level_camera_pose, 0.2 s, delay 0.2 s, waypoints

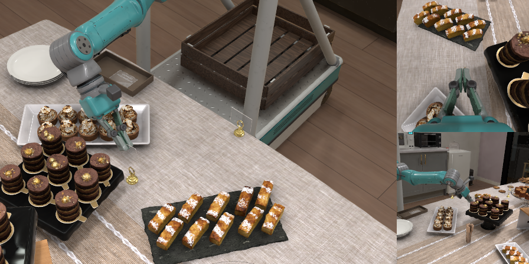R -116 976 940, 50 74 -45, -70 4 -71, 1. Camera 1828, 4 70 71, 100 -5 0
R471744485550574455430504429001

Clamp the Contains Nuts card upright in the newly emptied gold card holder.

R470745484550573454430502428000
